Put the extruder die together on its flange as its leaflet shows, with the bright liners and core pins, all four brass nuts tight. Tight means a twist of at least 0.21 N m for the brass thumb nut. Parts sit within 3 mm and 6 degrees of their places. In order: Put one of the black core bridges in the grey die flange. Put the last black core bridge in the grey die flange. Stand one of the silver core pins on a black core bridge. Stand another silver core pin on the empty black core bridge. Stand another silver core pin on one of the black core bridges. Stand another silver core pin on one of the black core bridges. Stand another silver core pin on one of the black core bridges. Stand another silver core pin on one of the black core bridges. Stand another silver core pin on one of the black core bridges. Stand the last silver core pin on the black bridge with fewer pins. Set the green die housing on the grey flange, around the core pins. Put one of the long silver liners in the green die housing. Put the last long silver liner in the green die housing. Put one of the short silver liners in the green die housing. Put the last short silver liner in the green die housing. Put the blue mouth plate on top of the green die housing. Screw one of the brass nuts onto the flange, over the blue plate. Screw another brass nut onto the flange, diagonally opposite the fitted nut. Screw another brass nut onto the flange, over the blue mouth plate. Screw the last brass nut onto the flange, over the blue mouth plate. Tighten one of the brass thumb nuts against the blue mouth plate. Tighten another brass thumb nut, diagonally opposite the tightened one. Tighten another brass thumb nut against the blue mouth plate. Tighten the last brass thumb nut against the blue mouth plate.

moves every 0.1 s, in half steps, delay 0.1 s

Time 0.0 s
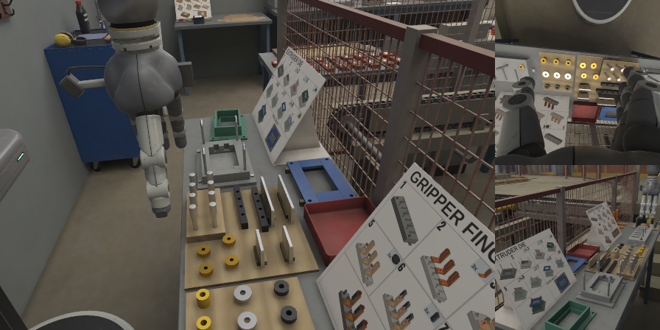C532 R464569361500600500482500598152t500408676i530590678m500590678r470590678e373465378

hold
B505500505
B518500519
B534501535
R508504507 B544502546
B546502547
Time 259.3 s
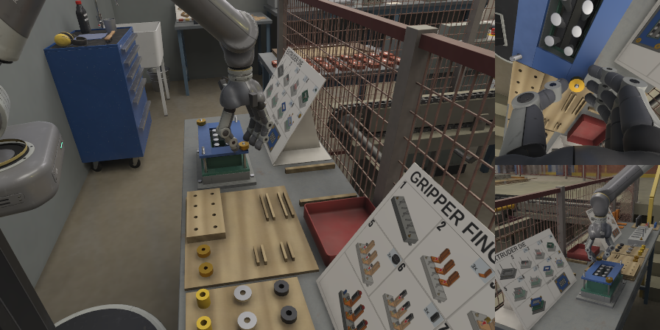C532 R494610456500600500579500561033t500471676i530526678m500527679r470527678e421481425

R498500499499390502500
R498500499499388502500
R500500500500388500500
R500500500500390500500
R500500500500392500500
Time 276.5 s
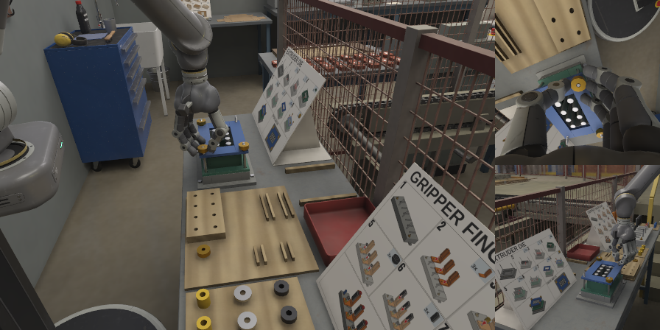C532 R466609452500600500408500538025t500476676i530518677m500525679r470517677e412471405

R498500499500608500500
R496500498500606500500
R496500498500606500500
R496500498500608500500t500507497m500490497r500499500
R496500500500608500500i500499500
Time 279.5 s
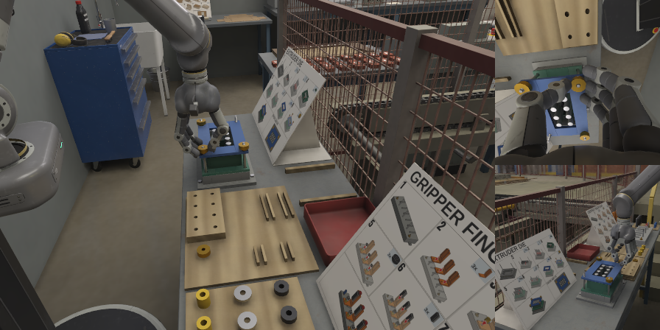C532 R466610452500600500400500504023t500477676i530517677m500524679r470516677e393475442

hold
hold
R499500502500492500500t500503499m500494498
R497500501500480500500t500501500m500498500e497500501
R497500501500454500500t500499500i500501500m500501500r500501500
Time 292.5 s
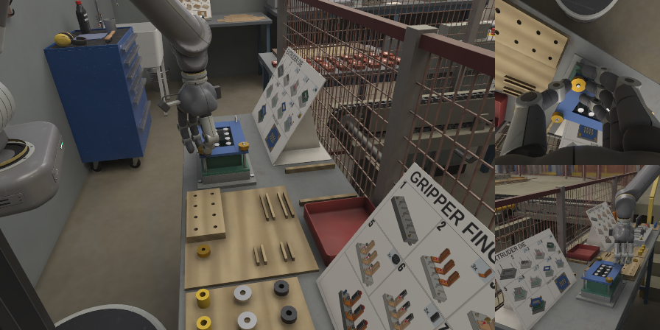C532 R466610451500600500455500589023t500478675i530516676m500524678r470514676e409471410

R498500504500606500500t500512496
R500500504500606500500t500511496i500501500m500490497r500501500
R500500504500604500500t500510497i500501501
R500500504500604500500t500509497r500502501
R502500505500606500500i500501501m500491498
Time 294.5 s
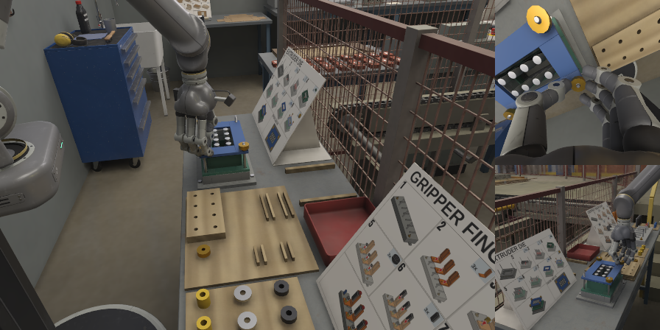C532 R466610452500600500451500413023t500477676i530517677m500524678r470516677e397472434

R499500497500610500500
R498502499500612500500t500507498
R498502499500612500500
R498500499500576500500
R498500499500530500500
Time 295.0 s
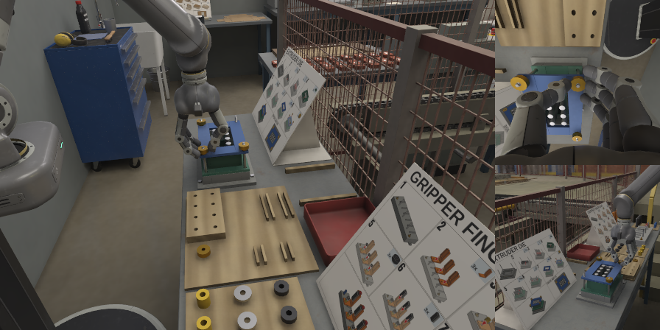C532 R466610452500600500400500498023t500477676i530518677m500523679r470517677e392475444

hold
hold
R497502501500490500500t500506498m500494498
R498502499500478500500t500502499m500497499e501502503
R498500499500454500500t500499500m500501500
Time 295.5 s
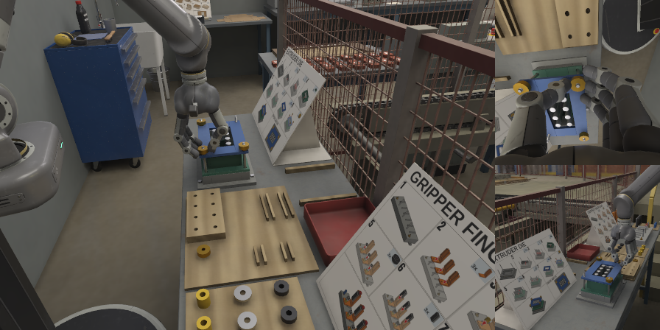C532 R466610452500600500400500499023t500476676i530518677m500523679r470517677e391476445

R497502501500428500500t500498500i500502500m500502500r500502500
R500500500500404500500t500497500i500504500m500504500r500504500
R501500498500390500500t500497500i500505500m500504500r500505500
R500498500500386500500t500497500i500506501r500507501
R500498500500388500500i500505501m500501500r500506501
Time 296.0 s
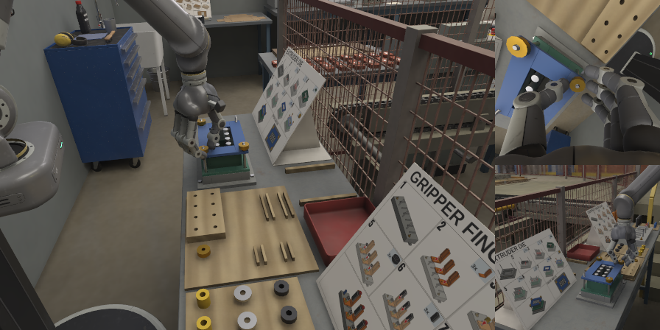C532 R466610452500600500432500426032t500472676i530522677m500527679r470521677e395474439

R502498501500390500500
R502500501500390500500i500502501r500503501
R500500500500390500500m500499499
R501500498500388500500i500501500
R501500498500390500500
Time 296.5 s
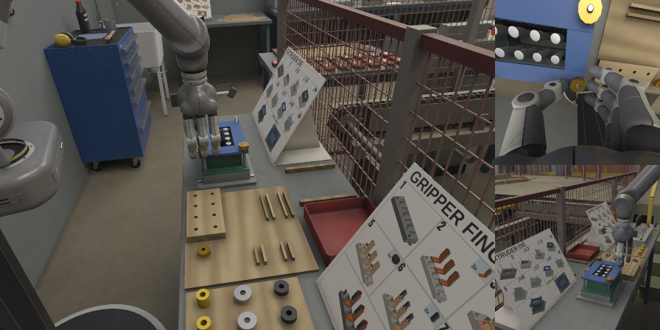C532 R466610452500600500532500405033t500470676i530526678m500527678r470527678e399472431

R500500500500394500500
R499500502500394500500
R500500500500394500500
R500500500500396500500
R500500500499396502500
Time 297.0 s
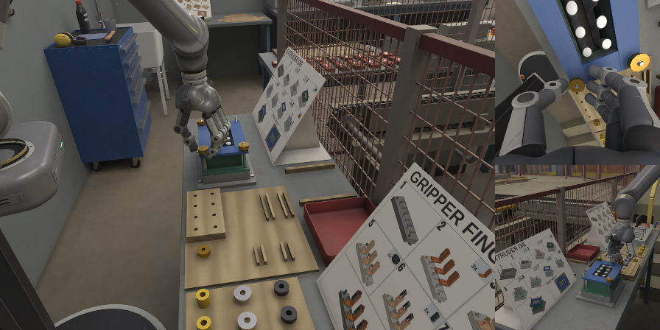C532 R466610452501600500598499479033t500470676i530527678m500527678r470527678e402471424

R500498500499394502500
R500500500500394500500
R500500500500394500500
R498500499500394500500
R500500500500396500500
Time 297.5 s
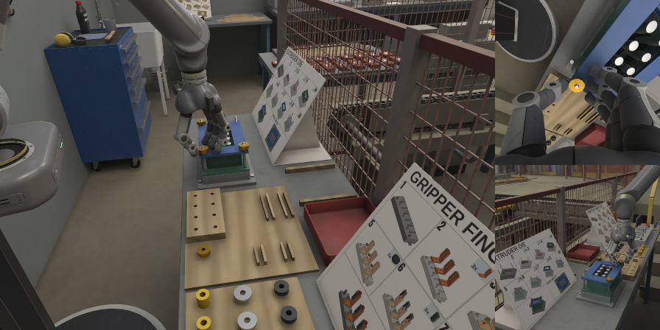C532 R466610452501600500569500572033t500470676i530527678m500527678r470527678e405470419

R500500500500396500500
R500500500499394502500
R500500500499394502500
R500500500500394500500
R498500499500394500500
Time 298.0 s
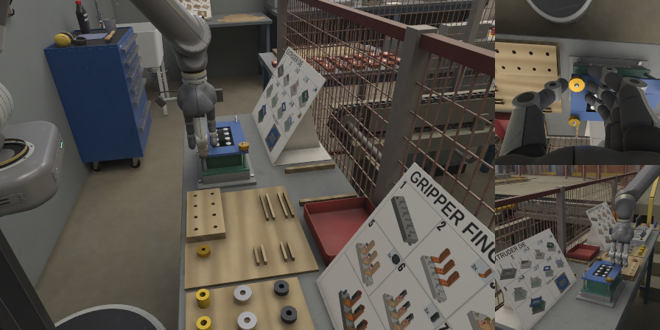C532 R466610452500600500476500597033t500470676i530527678m500527678r470527678e408471414

R498500499500394500500
R500500500500394500500
R500500500500396500500
R501500498500396500500
R501500498500394500500
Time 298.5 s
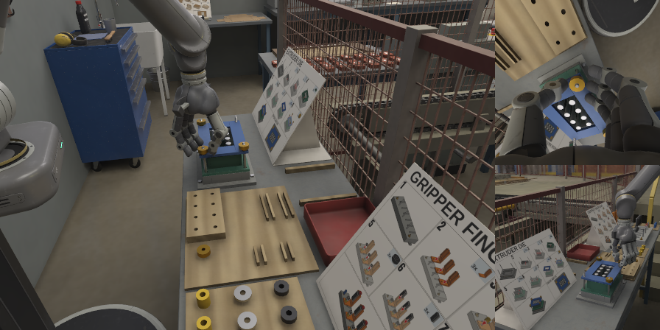C532 R465610452500600500405500530033t500470676i530527678m500527678r470527678e411471408

R500500500500396500500
R500500500500426500500
R500500500500470500500
hold
hold
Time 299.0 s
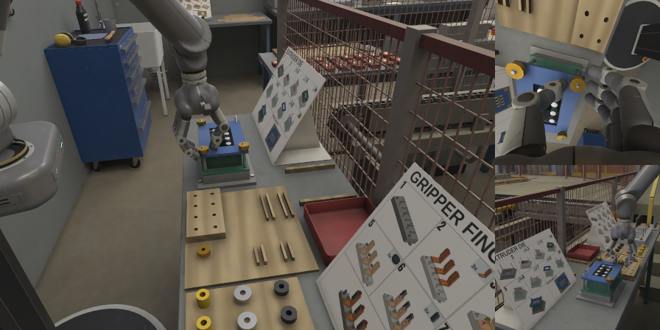C532 R466610452500600500406500467033t500470676i530527678m500527678r470527678e413472403

R500498500500508500500t500506499i500496500m500496500r500495500
R500498500500520500500
R500500500500546500500t500506499i500496500m500496500r500495499
R500500500500572500500t500505500i500496500m500495500r500496500
R500500500500590500500t500506498i500498499m500497499r500497499
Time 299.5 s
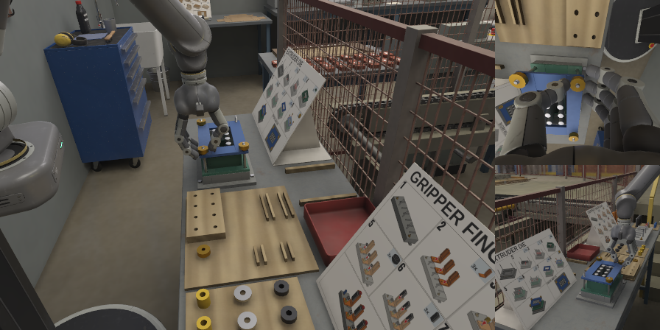C532 R466610452500600500400500493025t500475676i530523678m500524678r470522678e413472404

R500500500500602500500t500513495i500495498m500493497r500494498
R499500502500606500500t500516493i500494497m500491496r500493497
R497500501500606500500t500514494i500495498m500491497r500495498
R497498501500606500500t500514495i500496499m500490497r500496499
R496498503500606500500i500498500m500489497r500498500
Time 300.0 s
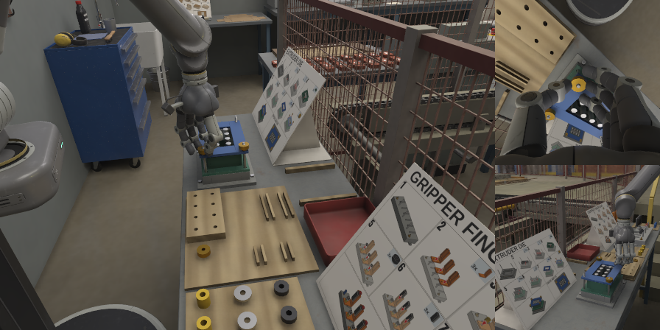C532 R466610451500600500438500579023t500478675i530516675m500524678r470514675e410471410

R498498504500604500500
R498498504500604500500
R500498504500606500500t500512496m500490497r500501500
R499498506501606498500t500511497i500501501
R500498504501606498500t500510497r500501501
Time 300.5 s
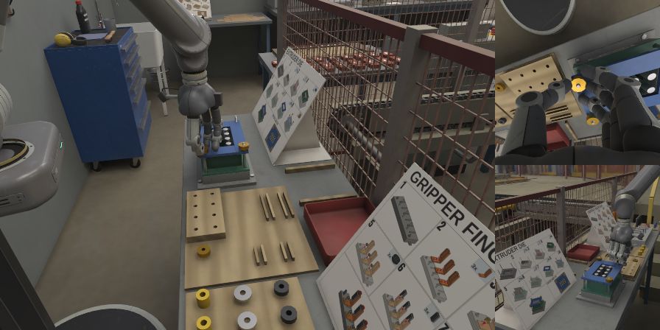C532 R466610451500600500534500594023t500478675i530515675m500524678r470513675e407471415

R502498505500606500500i500501501m500491498r500501501
R502498505500606500500t500509497i500501501m500492498r500501501
R503498504500606500500i500502500r500501500
R503500504501604498500t500508497m500493498r500501500
R503500504501604498500t500507497r500502500
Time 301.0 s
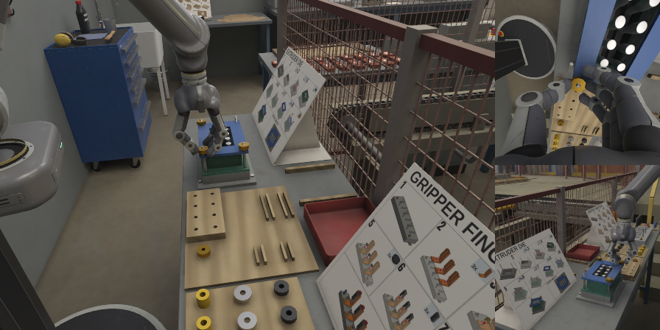C532 R465610452499600500598501520023t500477676i530517676m500524678r470515676e404470420

R504498502500606500500
R504500502500606500500t500508497r500501500
R504500502500606500500t500509497m500492498r500499500
R502498501500606500500t500511497i500499500
R503498499500610500500i500498500m500491498r500498500
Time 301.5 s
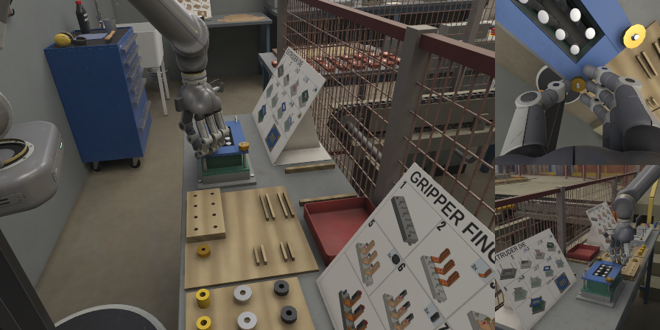C532 R465610452499600500569501428023t500477675i530518676m500524678r470516676e402471425

R503500499500610500500m500490497
R503500499498610499500e483506532
R501500498498612499500t500507497i500501500m500492497r500501500
R501500498500612500500t500506498i500502501m500493498
R500500496500610500500t500505498r500502501
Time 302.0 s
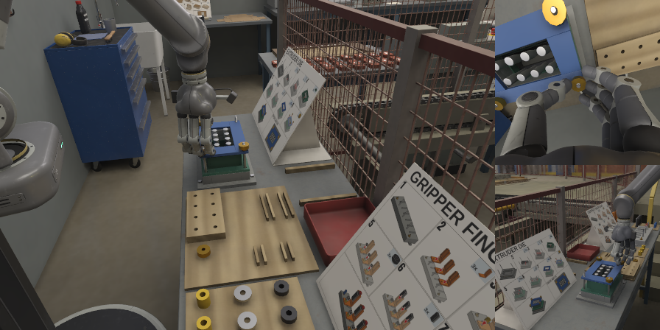C532 R466610452500600500470500404023t500478676i530516676m500524678r470515676e398472433

R499500497500612500500m500492498
R498500499500616500500
R498500499500616500500
R498500499500612500500
R498498499497572501500
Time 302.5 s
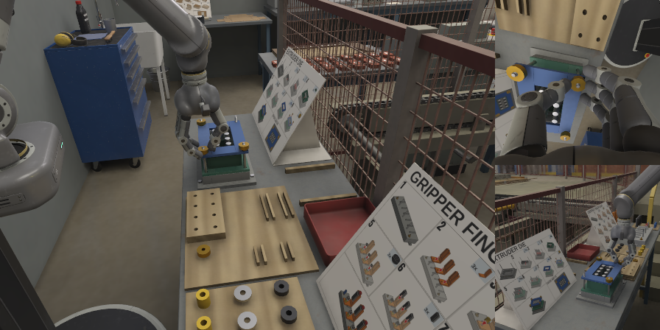C532 R466610452500600501402500482024t500477676i530518677m500524678r470516677e393475442

R498498499499526502500
hold
R498500499500498500500
Rm500495499
Rt500502500m500498500
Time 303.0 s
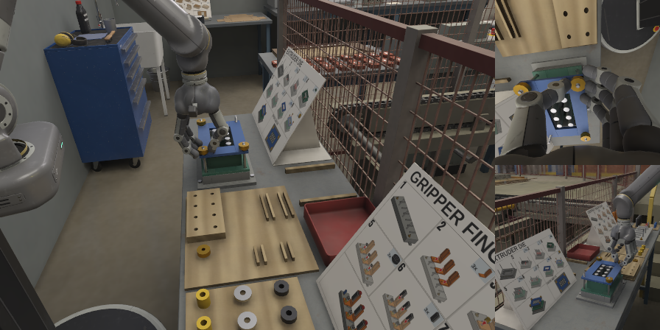C532 R466610452500600500400500504024t500476676i530518677m500523678r470516677e391476446

Rt500499500m500501500r500501500
Rt500498500i500502500m500502500r500502500
Rt500497500i500504500m500503500r500504500
Rt500496500i500505500m500505500r500505500
Rt500491500i500511501m500508500r500512501
Rt500493500i500510501m500505500r500511501
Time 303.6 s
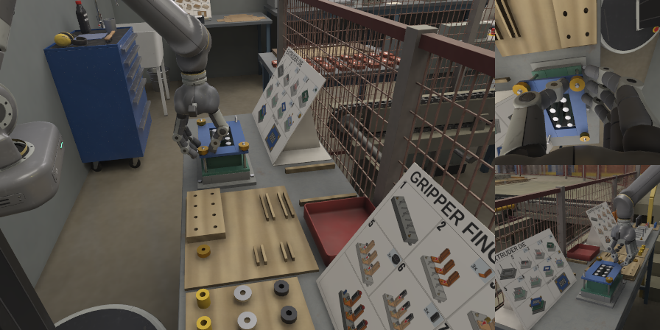C532 R466610452500600500400500503033t500472676i530522677m500528679r470521677e391476446

hold
Rm500500499r500504500
Ri500502500
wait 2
R501478494e485494498
R501460487500494500500e476488494
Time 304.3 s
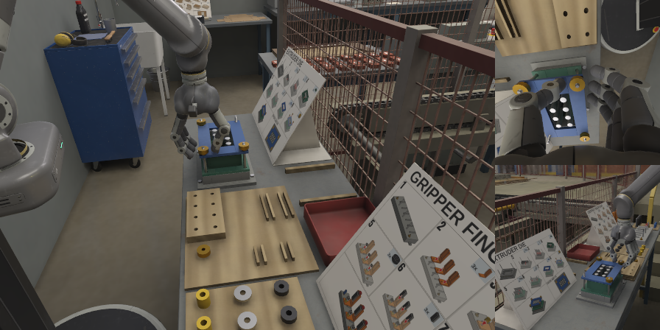C532 R466610452500600500400500503042t500466676i530531678m500531678r470531678e391476445

R499474472500468500500e492484477
R504500456500438500500
R507514442500420500500
R504520434500414500500
R504522431500414500500
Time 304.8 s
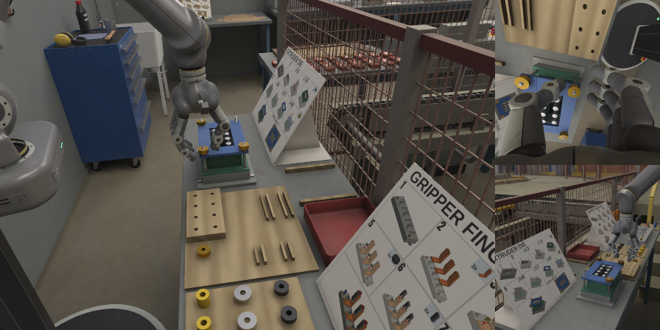C532 R466606442500600500407500463042t500466676i530531678m500531678r470531678e392472438

R505522432500414500500
R505522432500414500500
R505522429500412500500
R505520429500412500500
R505520429500414500500
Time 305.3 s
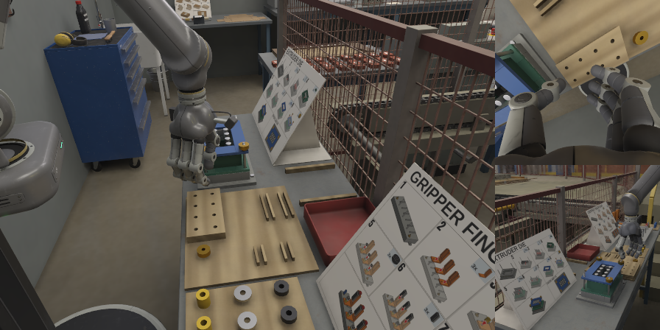C532 R467613423499600500465500406042t500466676i530531678m500531678r470531678e401471426

R504522431500414500500
R504522431501412498500
R505522429501412498500
R505522429498414499500
R504522431498414499500
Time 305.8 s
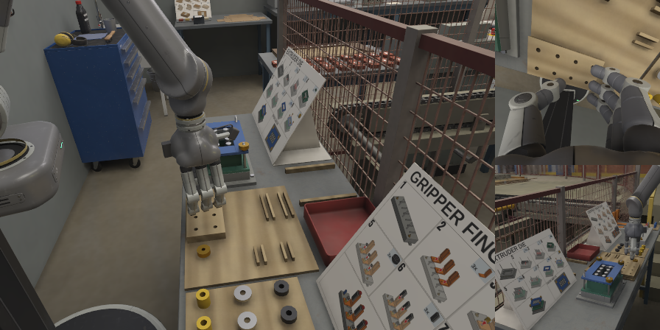C532 R469619404500600501546501411042t500466676i530531678m500531678r470531678e409471414

R505522432500412500500
R504522434500414500500
R505522441500422500500
R503526458500446500500
R501526473498470499500
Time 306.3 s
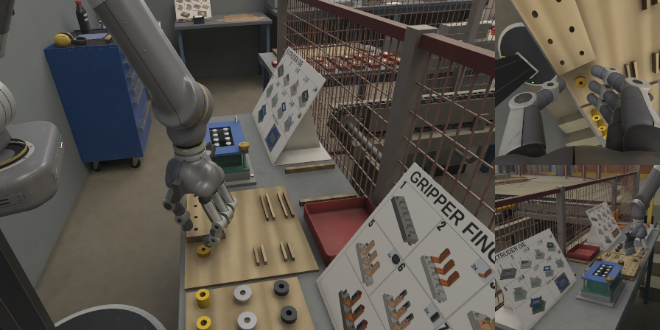C532 R470625386500600500596500472042t500466676i530531678m500531678r470531678e417474400

R501516487498488499500
hold
hold
R499500502
hold
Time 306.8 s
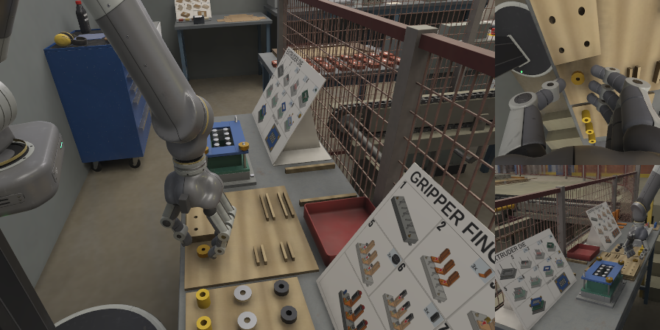C532 R470629382500600500599500485042t500466676i530531678m500531678r470531678e420476397

hold
hold
R500514500
R499530502
R502532501
R500524500
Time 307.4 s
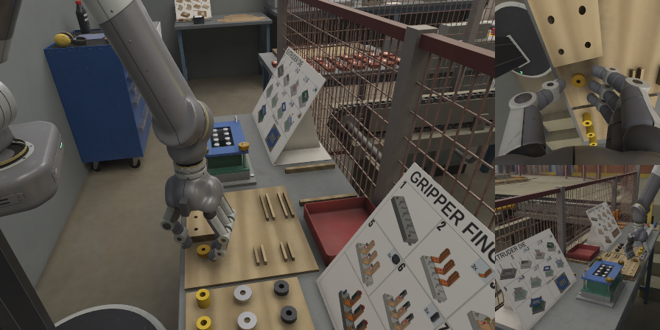C532 R470632383500600499599500485042t500466676i530531678m500531678r470531678e422477397

hold
R498502499
R500500500
hold
Rt500505499i500496500m500496500r500496500
Rt500512499i500488500m500489500r500488500
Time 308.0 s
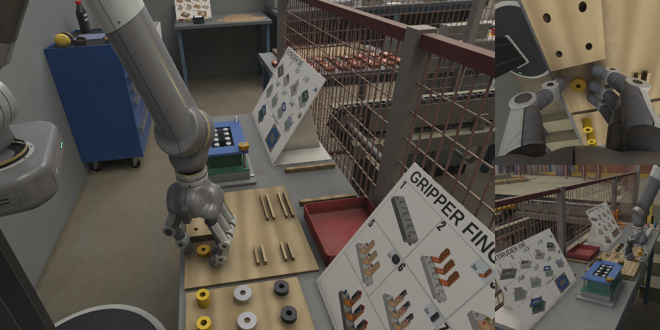C532 R470635383500600499599500485042t500466676i530531678m500531678r470531678e425479396

Rt500506499i500497500m500497500r500497500
Rt500506498i500498499m500498499r500497499
R500500500502500501500t500513496i500494498m500494498r500494498
Rt500520493i500489497m500489497r500489497
Rt500518493m500488497r500490497
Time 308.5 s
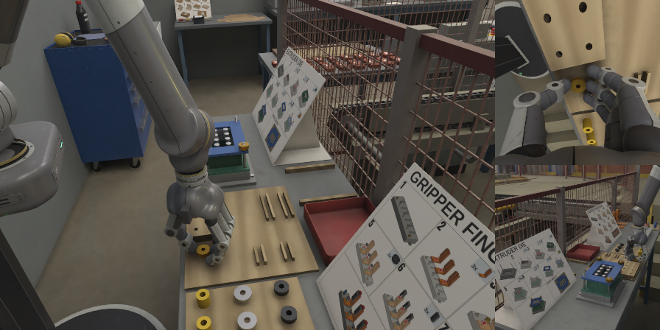C532 R470635383500600500599500485024t500478674i530522677m500525677r470522677e425479396

Rt500515494i500493498m500485496r500493498
Rt500512496m500482495
Rt500510497i500498500r500498500
hold
R500496500t500509498i500500501r500500501
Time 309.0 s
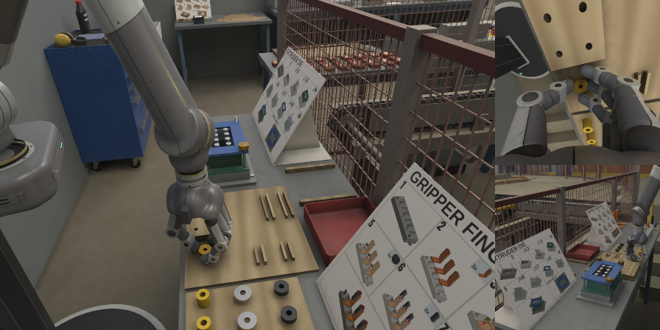C532 R470635383500600500599500485022t500482673i530513675m500528679r470513675e425479396

R500474500t500508498m500482495r500501501
R501450503t500508498i500501501m500484496
R502434517t500507498m500487497r500501501
R502430533500498500500t500506498i500502501m500488497r500502501
R505440549500482500500t500504499i500503501r500503501
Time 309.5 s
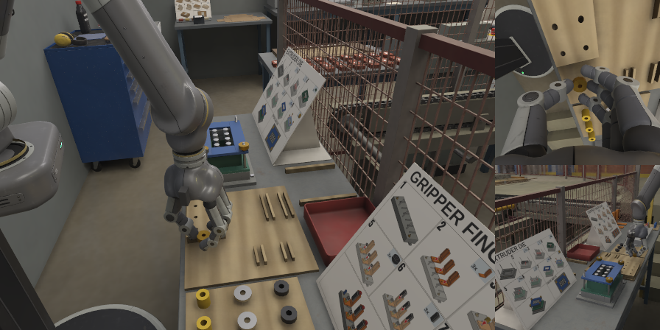C532 R470624385500600500599500485023t500481675i530514676m500527679r470514676e417474398

R506454556500464500500t500502499i500503501m500489497r500503501
R508466559499440502500t500501500i500503501r500503501
R509472562499422502500m500491498
R511476570500416500500m500490497
R510478577500414500500
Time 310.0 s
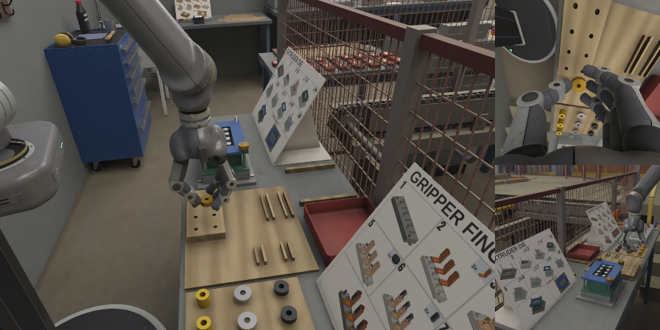C532 R472613401500600500593500536024t500478676i530518677m500525679r470517677e408469401

R510478585502414501500i500501500m500492498r500501500
R512480591502416501500m500493498
R512482594500416500500
R511482595500414500500m500492498
R511482595500414500500
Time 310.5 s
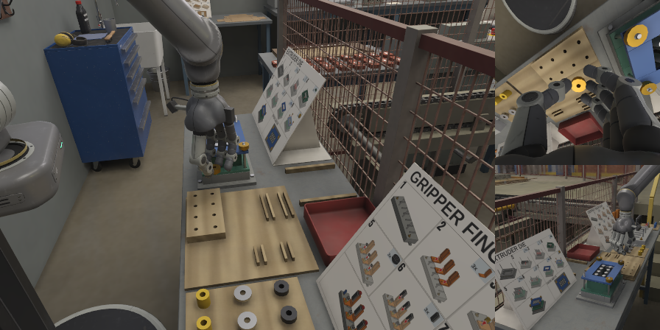C532 R476607426500600500537500593024t500477676i530519677m500525679r470518677e407469405

R511482595500416500500
R511482595502416501500
R511482595502414501500
R512482594500414500500
R511482595500416500500
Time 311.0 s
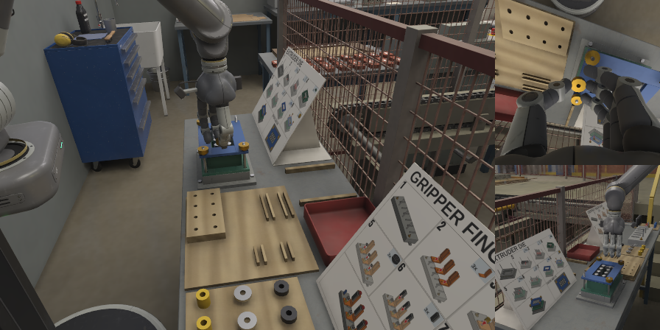C532 R479602452500600499456500590024t500477676i530519677m500525679r470518677e413472409

R511482595502416501500
R511482595503414499500
R511482595501414498500
R511484593500416500500
R512486591500416500500
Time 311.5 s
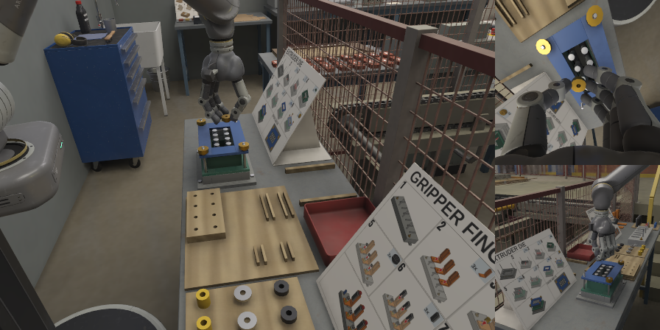C532 R482597478500600499404500529024t500477676i530519677m500525679r470518677e422479415

R510488585501414498500
R510494574503416499500
R508502564502422501500
R507514554500446500500
R505524549501472498500
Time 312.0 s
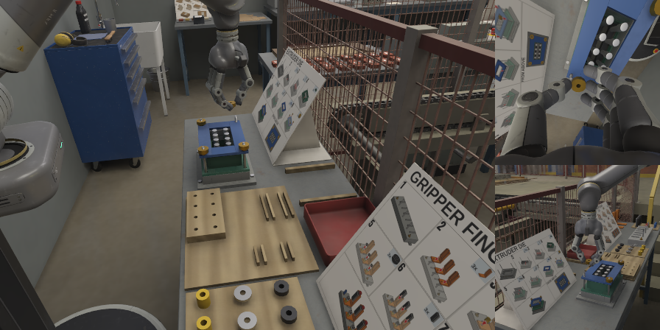C532 R485596499499600499411499455024t500477676i530519677m500525679r470518677e432489424

R503534531501490498500
R503538515
R503524504
R499506502
hold
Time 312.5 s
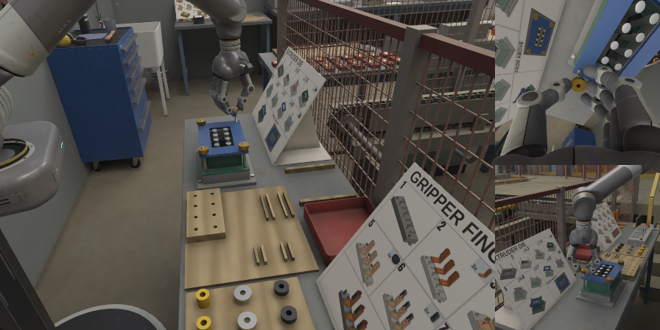C532 R486604505500600499415500448024t500477676i530519677m500525679r470518677e436496429

hold
R501500498
hold
hold
hold
R506500494501500503500e511506488
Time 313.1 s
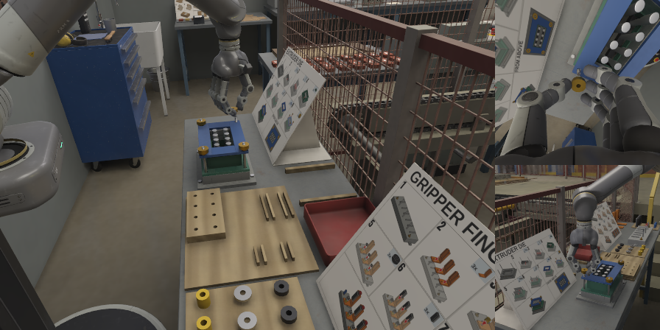C532 R485604505500600500414500448024t500477676i530519677m500525679r470518677e436496429

R510500485e517510482
R511502483501500503500
R506502489
R503502495
R502502496
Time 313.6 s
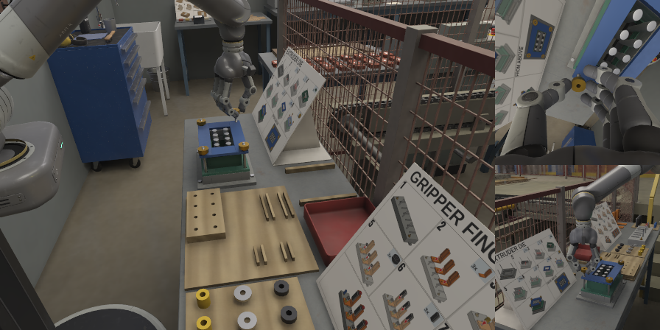C532 R487604503498600500415499448024t500477676i530519677m500525679r470518677e438497426

R502504496
R502506496
R501506498
R500506500
hold
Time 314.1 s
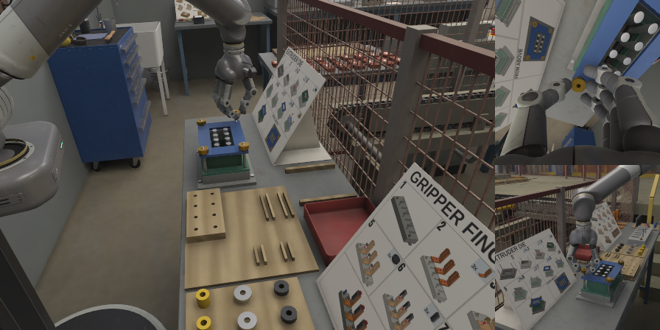C532 R488605502498600500415499448024t500477676i530519677m500525679r470518677e439498426

hold
hold
R498504499499500497500
R498510499
R500512500501500498500
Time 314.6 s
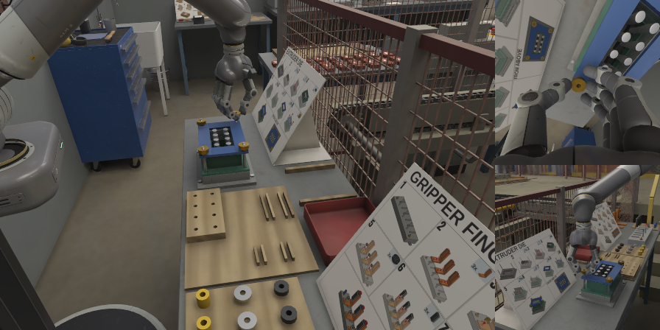C532 R488606502499600500415499448024t500477676i530519677m500525679r470518677e439498426

R500510500501504498500
R500508500500520500500
R500504500500540500500
R501502498500568500500
R499502497500592500500
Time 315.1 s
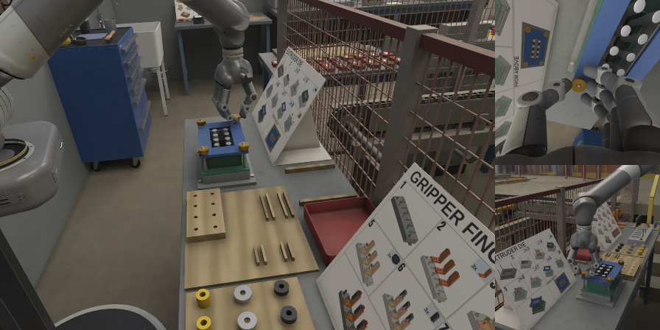C532 R488609502500600500407500462024t500478676i530519677m500525679r470518677e438498427

R498500499500600500500
R499500497500602500500
R498500499500602500500
R498500499500602500500
R498500499500602500500
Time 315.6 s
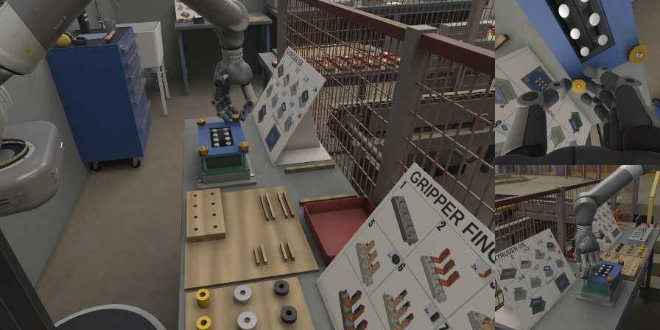C532 R487609501500600500414500552024t500478676i530519677m500525679r470518677e434495432

R498500499500602500500
R500500500500602500500
R500500500500604500500
R500500500500606500500
R499502502500608500500
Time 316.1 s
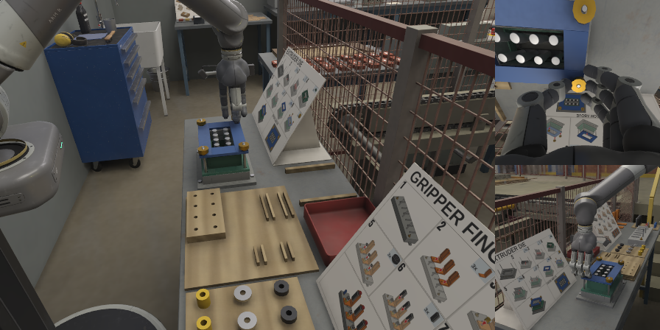C532 R487609502500600500496500600024t500478676i530519677m500524679r470518677e428493437

R499500502500608500500
R499500502500606500500
R500500500500606500500
R500500500500606500500
R502502501500608500500
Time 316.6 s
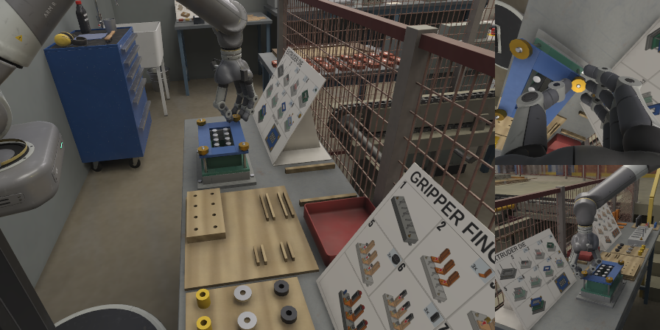C532 R486609502500600500583500555023t500477676i530519677m500524679r470518677e423492444

R502500501500608500500
R502500501500606500500
R502502501500608500500
R502500501500610500500
R502500501500612500500
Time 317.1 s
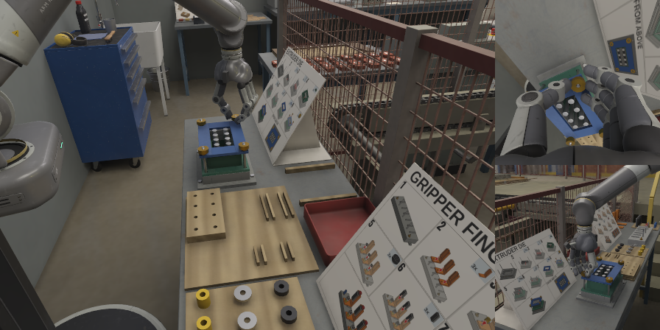C532 R487609502500600500590500457023t500477676i530519677m500524679r470518677e417493451

R502502501500612500500
R503502499500612500500
R503500499498612499500e482510524
R503502499498612499500
R503502499500612500500
